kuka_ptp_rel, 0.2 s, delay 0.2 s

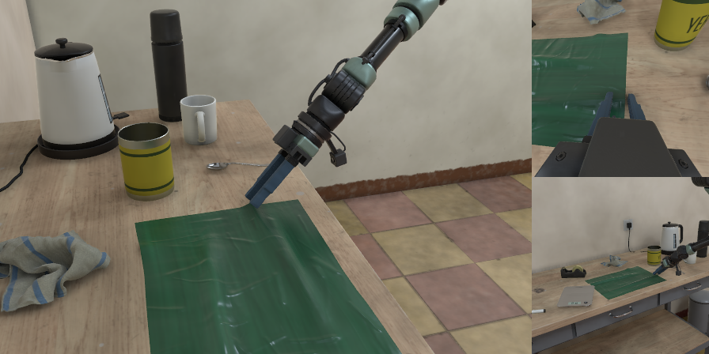R joints 82 47 -139 94 -7 -21 67, 436 59 21, 63 35 -70, 33 -93 -18, 27. Torso joints 842. Camera 348 889 490, 7 -89 -46, -100 -8 -1

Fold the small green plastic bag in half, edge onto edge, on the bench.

PTP_REL {A1 -0.12, A2 0.14, A3 0.08, A4 0.05, A5 0.19, A6 -0.02, A7 -0.02}
